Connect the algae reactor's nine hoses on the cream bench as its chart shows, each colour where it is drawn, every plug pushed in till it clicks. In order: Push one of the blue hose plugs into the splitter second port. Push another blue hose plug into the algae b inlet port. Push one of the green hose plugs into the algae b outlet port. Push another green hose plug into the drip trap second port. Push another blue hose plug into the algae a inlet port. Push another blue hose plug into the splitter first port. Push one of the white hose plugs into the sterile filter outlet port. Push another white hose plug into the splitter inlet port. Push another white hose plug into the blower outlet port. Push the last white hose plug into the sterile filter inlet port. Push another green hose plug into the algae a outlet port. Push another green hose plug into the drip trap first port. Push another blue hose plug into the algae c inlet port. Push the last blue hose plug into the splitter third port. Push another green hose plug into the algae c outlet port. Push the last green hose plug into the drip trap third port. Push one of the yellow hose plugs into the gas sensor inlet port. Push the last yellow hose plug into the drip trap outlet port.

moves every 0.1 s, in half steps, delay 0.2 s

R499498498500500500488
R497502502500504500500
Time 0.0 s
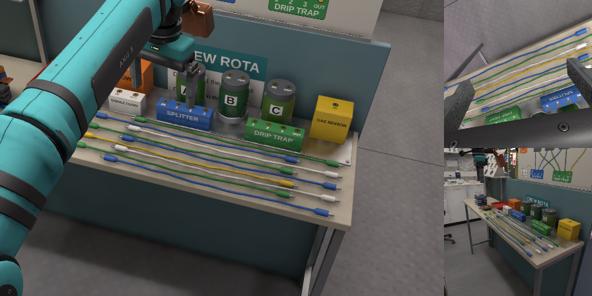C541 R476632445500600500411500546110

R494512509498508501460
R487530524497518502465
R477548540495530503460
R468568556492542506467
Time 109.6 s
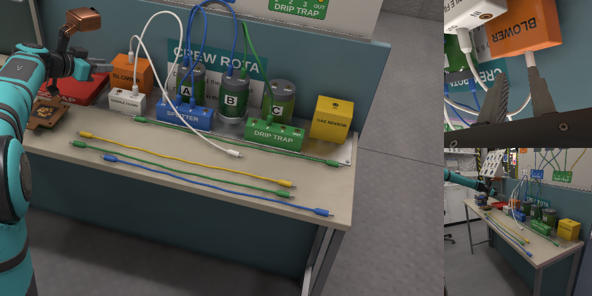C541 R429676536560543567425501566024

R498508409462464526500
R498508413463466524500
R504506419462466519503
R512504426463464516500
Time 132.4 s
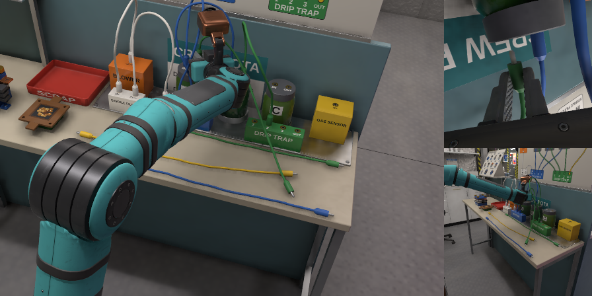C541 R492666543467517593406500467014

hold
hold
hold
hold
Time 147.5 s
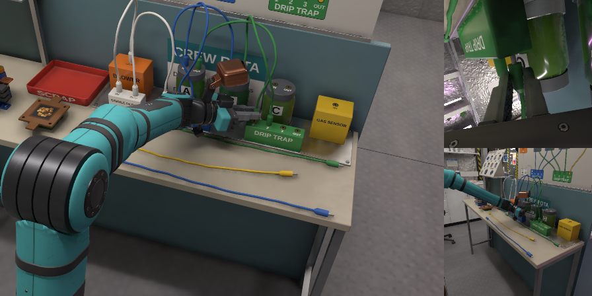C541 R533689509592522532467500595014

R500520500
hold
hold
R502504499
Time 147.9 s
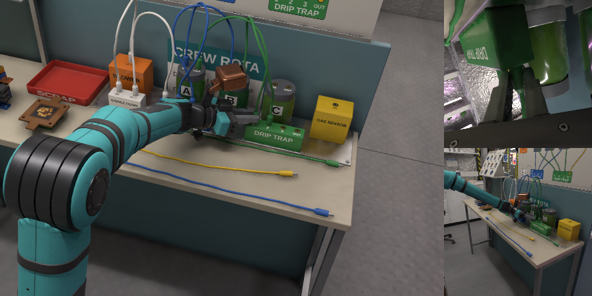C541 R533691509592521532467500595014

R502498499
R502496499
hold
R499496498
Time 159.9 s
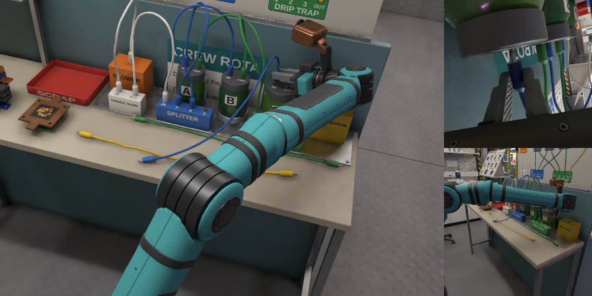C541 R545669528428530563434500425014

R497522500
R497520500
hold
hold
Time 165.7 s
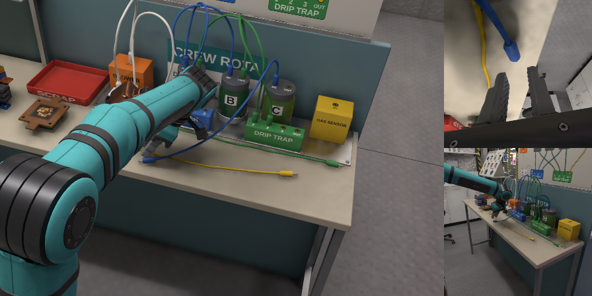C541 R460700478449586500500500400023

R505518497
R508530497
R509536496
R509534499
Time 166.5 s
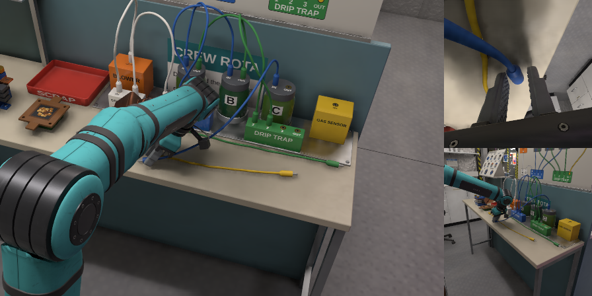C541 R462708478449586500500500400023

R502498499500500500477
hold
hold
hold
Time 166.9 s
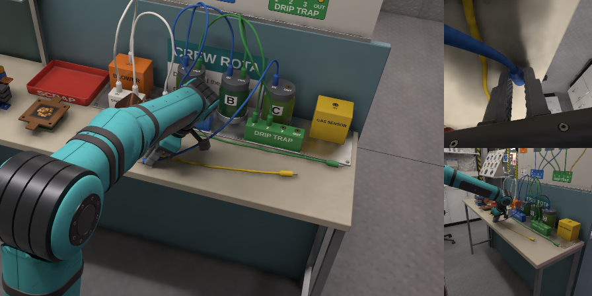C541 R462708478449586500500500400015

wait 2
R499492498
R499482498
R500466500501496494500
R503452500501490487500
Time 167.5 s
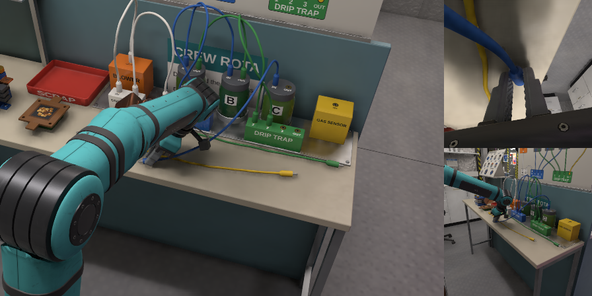C541 R462708478449586500500500400014

R509440506502480474500
R514434510502474464500
R522430514506466452500
R526430516508462445500
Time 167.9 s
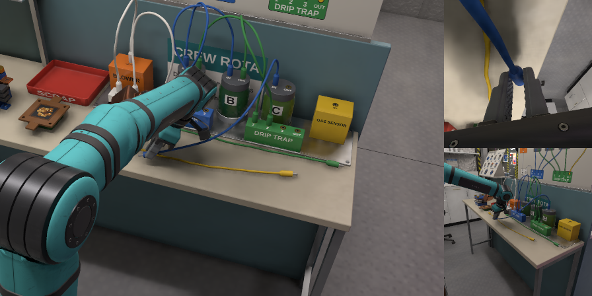C541 R463701479455589498505501400014

R529428517513460442500
R530430518517460444500
R530430518520458445500
R530428518524458447500
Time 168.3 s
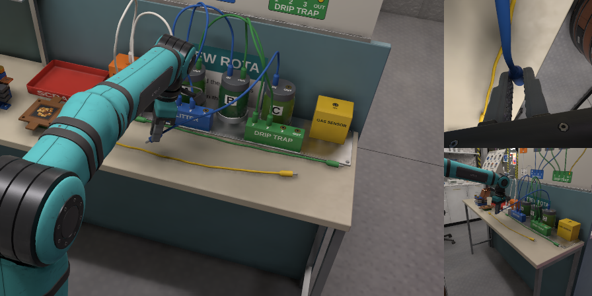C541 R467689482485599496527500404014

R529428517527458447500
R529428517531458449500
R529428517535458452500
R530428518538458454500
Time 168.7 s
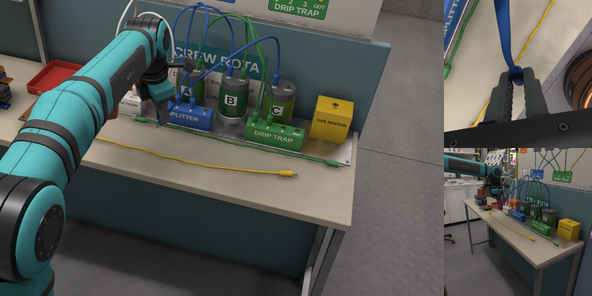C541 R473676486520597512553500415014

R530432518541458457500
R529438521541460461500
R532458529538466466500
R536484538532472475500
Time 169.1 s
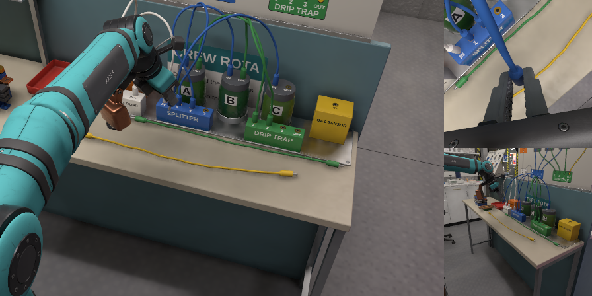C541 R478665489537585537571500429014

R543520555521482485500
R550550565513490491500
R551574574
R553582575503498498500
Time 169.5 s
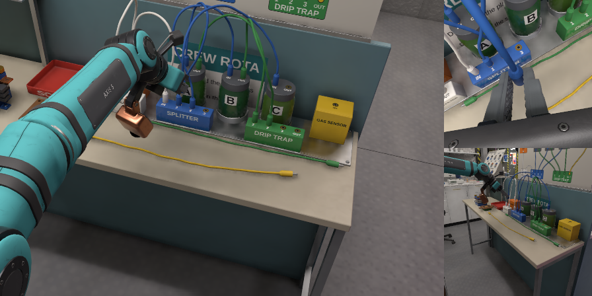C541 R484661495541569559582500443014

R549580571
R543574562
R536560548
R528546537
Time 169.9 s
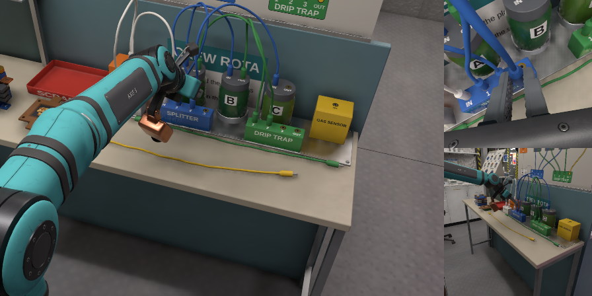C541 R493675509541567562583500445014

R518528522
R509518513
R503506505
hold
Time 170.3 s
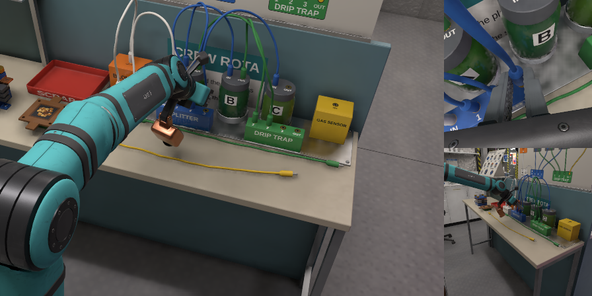C541 R498684517541567562583500445014

hold
hold
R500502497
R500506500
R500512500502500499500
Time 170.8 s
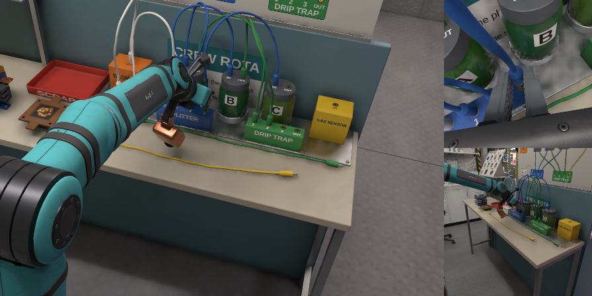C541 R499686518541567562583500445014

R500516500
R500520497
R500520497
R500522497
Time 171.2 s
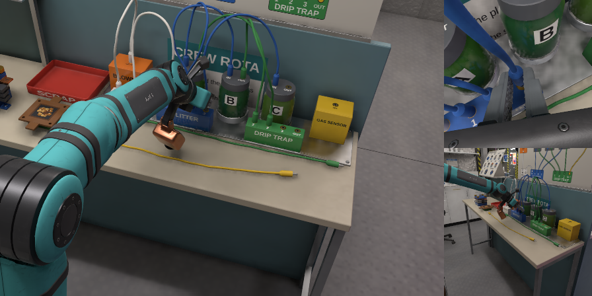C541 R499688518542566562583500445014

R500522497
R502522499
R502520499
hold
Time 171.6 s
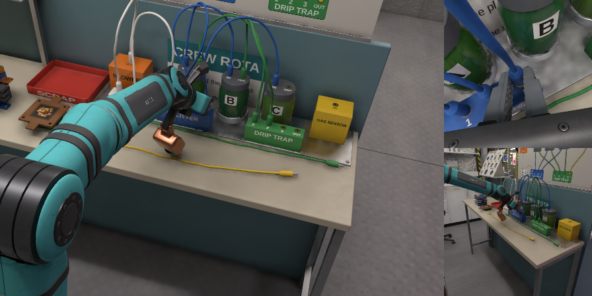C541 R499691518542565563583500445014

R500510500
R500504500
R500496500
hold
hold
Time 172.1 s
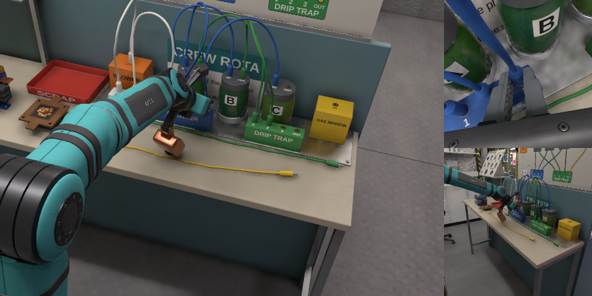C541 R499692518542565563583500445014

R500496497
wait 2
R500496497501500502514
R500496497501500502506
hold
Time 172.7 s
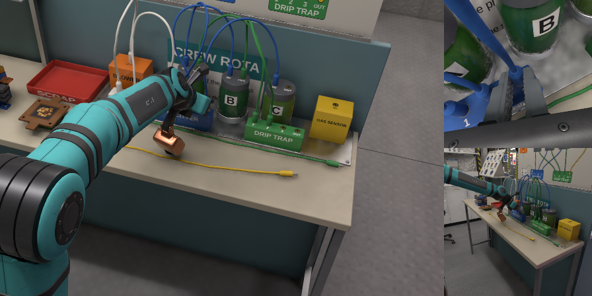C541 R499692518541566562583500445014

hold
R498494497
R494488492
R488474479
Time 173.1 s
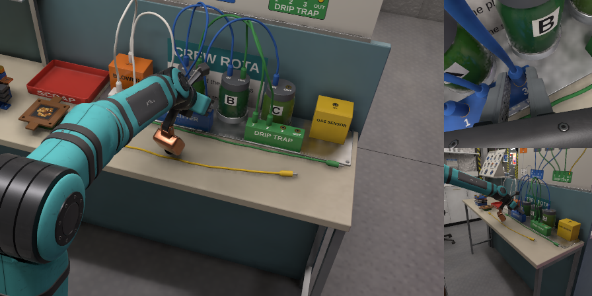C541 R499692518541566563583501445020

R479460466
R470442453
R460430440
R454420427
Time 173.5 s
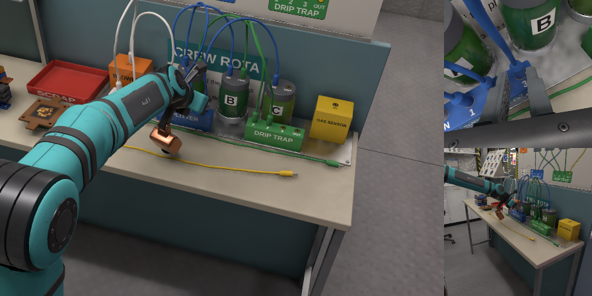C541 R495686513541566563583500445020

R450414421
R456416419
R469428424498502501500
R499448432497508502504
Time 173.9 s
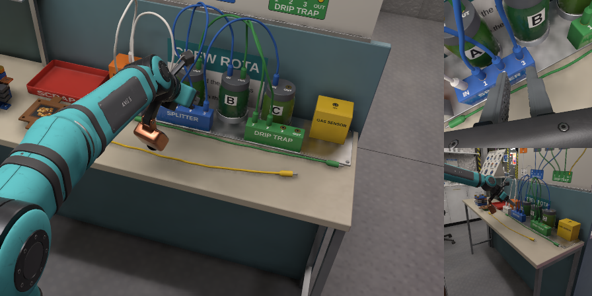C541 R487672500541566563583500445020

R536472443495512503500
R573498454493516505506
R603518462492520506500
R619532468492522506500
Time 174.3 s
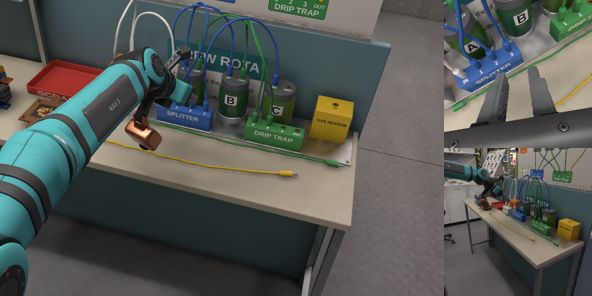C541 R489666491543568559581501441026

R624538472493522505500
R624540472493520505500
R624542472495518503500
R623544473496520505500
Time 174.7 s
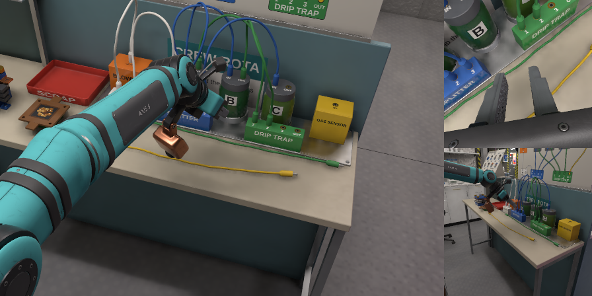C541 R510672485547572551573500432026

R622546476495522506500
R622546483493524507500
R623546488491526508500
R622544493491528511500
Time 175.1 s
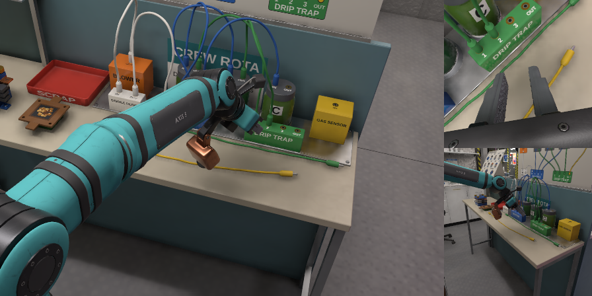C541 R531680481550576543564501423026

R623542495490532514500
R624540499490536517500
R623538502491542518500
R620536504490546521500
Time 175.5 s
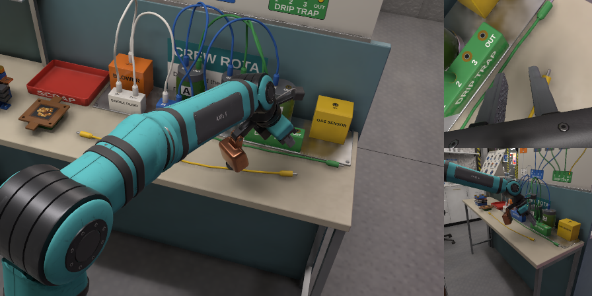C541 R553688480550582529550501413026

R617534506492550523500
R604534506493548522500
R584534505495540518500
R558530503498528514500
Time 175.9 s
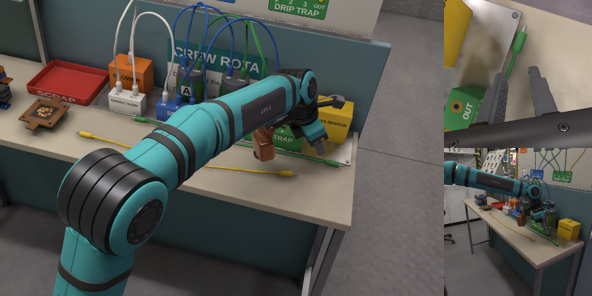C541 R575695481543589511524500403026

R531522503500516507500
R513514501
hold
hold
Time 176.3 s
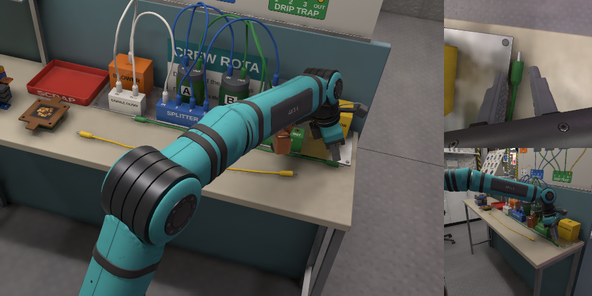C541 R585701482537593503507500400026

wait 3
R496496501
hold
R496496501
hold
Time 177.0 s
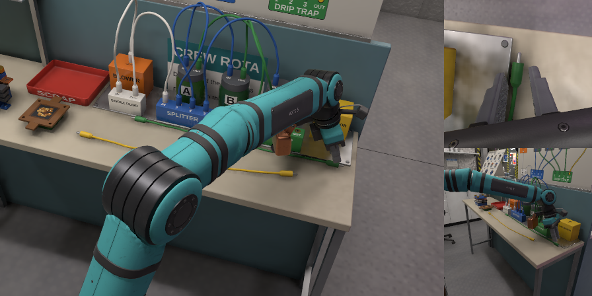C541 R585701482537593503507501400026

hold
R497504500498500501500
R497514500
R498526501500500503500
R498532501
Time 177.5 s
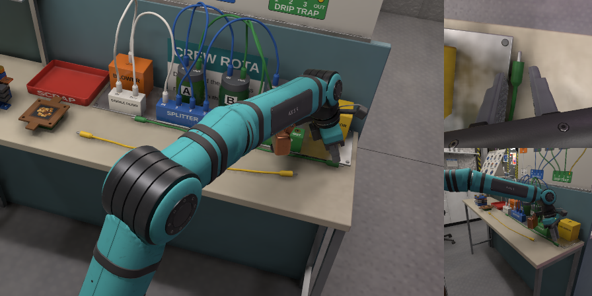C541 R585702483537593503507500400026

R499526498
R499518498
hold
R496502498
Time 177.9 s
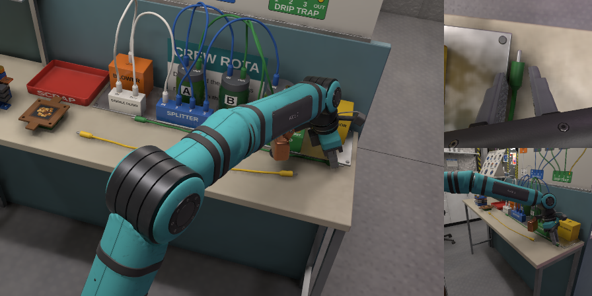C541 R585707483536593503507500400026

R497500495
R494498492
R495498486
R493496483
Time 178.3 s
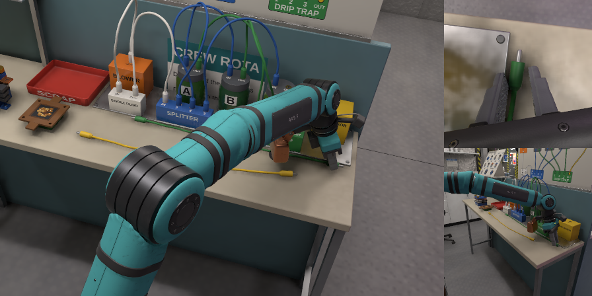C541 R585708482536593503507500400026

R493496483
R494496487
R495502493
R499508498
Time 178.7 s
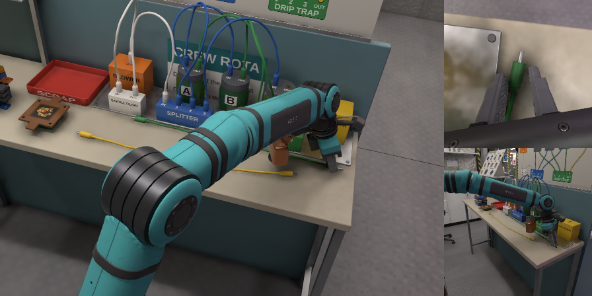C541 R584708480536593503507500400026

hold
hold
hold
R497496500500500500474
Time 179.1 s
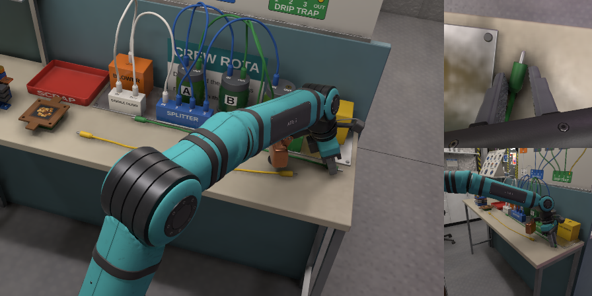C541 R584710479536593503507500400026

hold
R497498500
hold
hold
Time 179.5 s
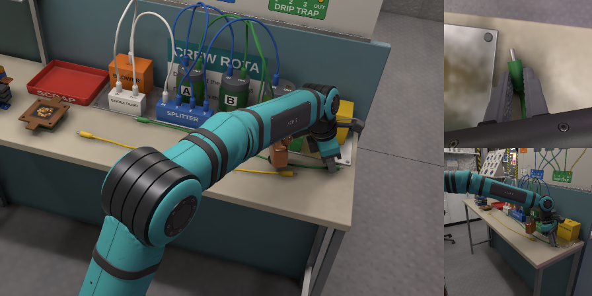C541 R584710479536593503507500400014

hold
R497490500
R496482498
R493464493499504506500
R484446487499510513500
R471426476498518526500
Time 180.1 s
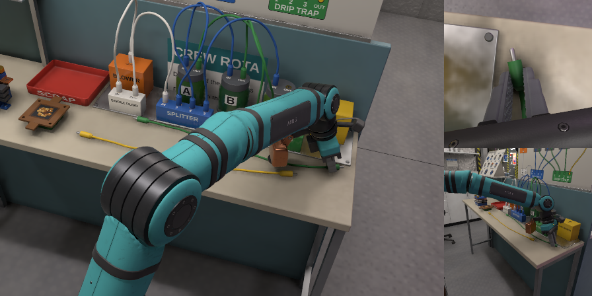C541 R584708479536593503507500400014

R459412465501526536500
R448402456504534548500
R440398452506538554500
R436396447508540558500
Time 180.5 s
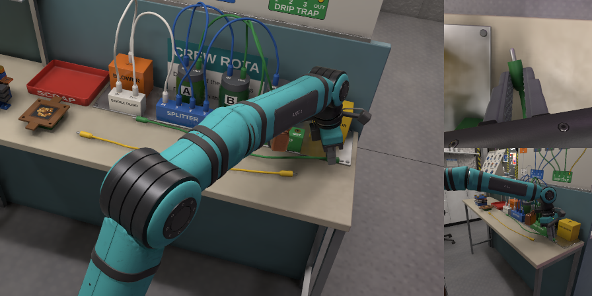C541 R579696475521598499495500400014

R433396446511540558500
R435394445517540556500
R436392447522542556500
R438392446525544553500
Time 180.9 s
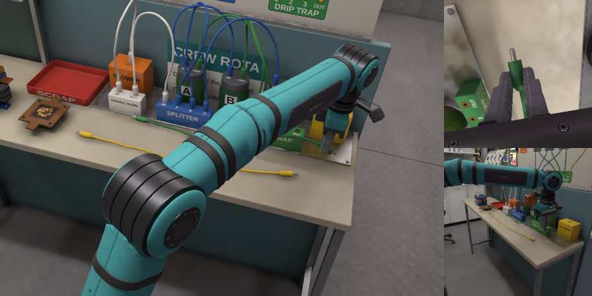C541 R570680467491600503474500404014

R441390446525546551500
R450390452528546547500
R461392461531546544500
R478402479535546539500
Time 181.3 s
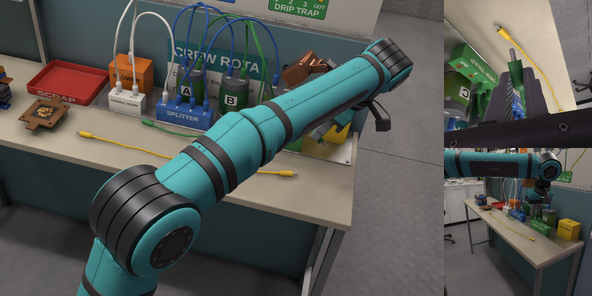C541 R559662458464590522449501414014

R496414498538548537500
R510432525540550533500
R517452549539552529500
R511482572536556521500
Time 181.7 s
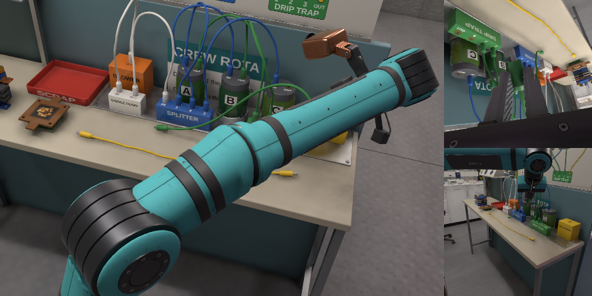C541 R555645453453573550427500432014

R501506592532560514500
R489528607528564509500
R484542614525564504500
R484548616521558502500
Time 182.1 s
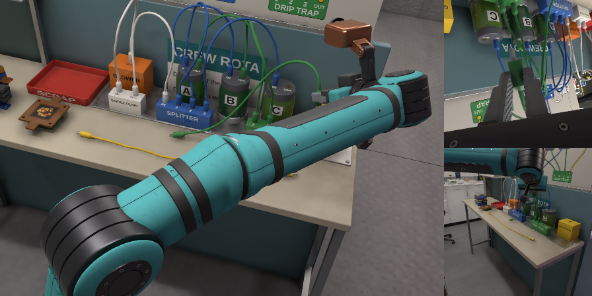C541 R557640467468550580407499463014

R486550617516548501500
R492548618512534499500
R494548621506520498500
R496548620
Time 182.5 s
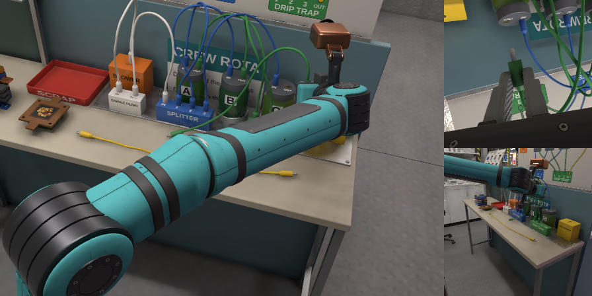C541 R555649488495539592400499495014

R496548620
R497546612
R498544602
R498536582
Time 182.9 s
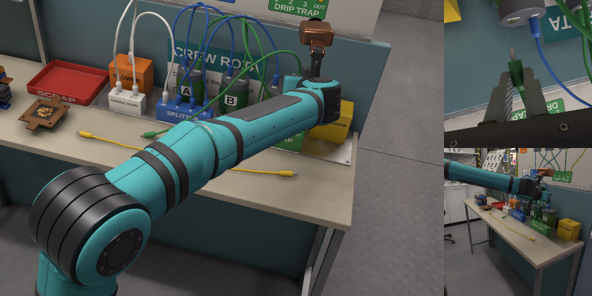C541 R555656506501538593400499501014

R499528562
R499518540
R499510523
hold
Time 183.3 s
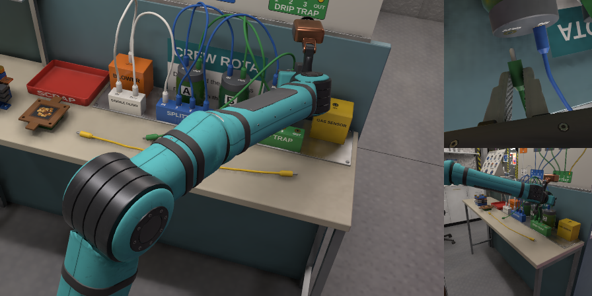C541 R555664523501537593400500501014

R497502502
R497498500
hold
hold
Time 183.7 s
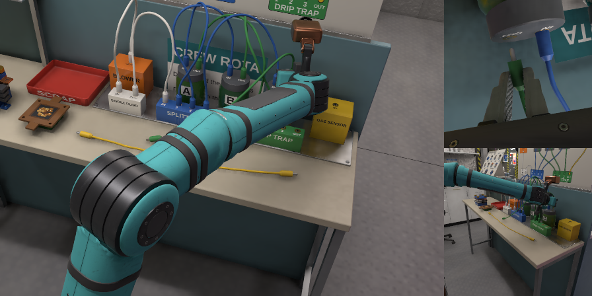C541 R555666525501537593400500501014

hold
R497500500502502499500
R497504500
R497512500
